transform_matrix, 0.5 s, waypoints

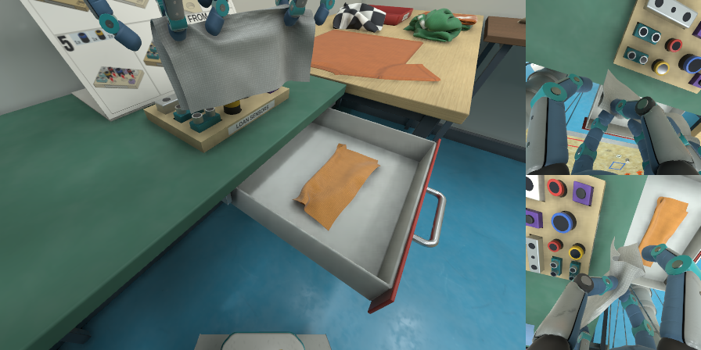R 477 -29 940, -3 4 -100, -92 -38 2, 0, tips 0 -2 120, 50 0 123, 0 10 121, -98 0 107. L 391 83 942, 2 -6 -100, 89 46 -1, 0, tips 0 5 120, 40 0 123, 0 -6 120, -35 0 123. Base. Head 0 46. Camera 158 0 981, 70 0 -72, 0 -100 0
right matrix: 0.379 -0.925 -0.035 0.477 -0.924 -0.381 0.038 -0.029 -0.048 0.018 -0.999 0.940; gripper: 0.000; thumb: 0.000 -0.002 0.120; index: 0.050 0.000 0.123; middle: 0.000 0.010 0.121; ring: -0.098 0.000 0.107
left matrix: -0.464 0.886 0.022 0.391 0.884 0.464 -0.057 0.083 -0.061 -0.007 -0.998 0.942; gripper: 0.000; thumb: 0.000 0.005 0.120; index: 0.040 0.000 0.123; middle: 0.000 -0.006 0.120; ring: -0.035 0.000 0.123
base: 0.000 0.000 0.000
head: 0.000 0.801

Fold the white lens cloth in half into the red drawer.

right matrix: 0.495 -0.866 -0.069 0.482 -0.868 -0.496 -0.006 -0.086 -0.029 0.063 -0.998 0.932; thumb: 0.000 0.005 0.115; index: 0.049 0.000 0.123; middle: 0.000 -0.001 0.115
left matrix: -0.576 0.817 0.003 0.380 0.814 0.575 -0.083 0.014 -0.069 -0.045 -0.997 0.933; thumb: 0.000 -0.013 0.107; index: 0.041 0.000 0.123; middle: 0.000 0.020 0.098
head: -0.002 0.801
